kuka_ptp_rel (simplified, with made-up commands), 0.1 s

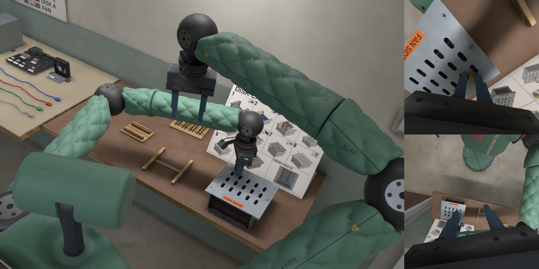R joints 150 31 -96 112 -34 95 -128, 430 -4 483, 0 0 -100, -47 88 0, 54. L joints 95 23 -85 99 95 -96 24, 740 -57 98, 0 0 -100, 79 61 0, 20. Torso joints 504. Base. Camera -243 -410 1034, 70 37 -61, 55 -82 13

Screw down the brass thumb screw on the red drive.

L: PTP_REL {A1 0.23, A2 0.02, A3 -0.28, A4 0.01, A5 0.19, A6 0.25, A7 11.77}
